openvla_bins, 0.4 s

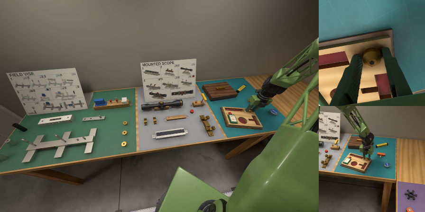R 658 37 828, 0 65 76, 100 2 -2, 35. Base. Camera 680, 0 -65 -76

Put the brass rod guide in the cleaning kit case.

133 112 118 128 127 128 86 128 128 128
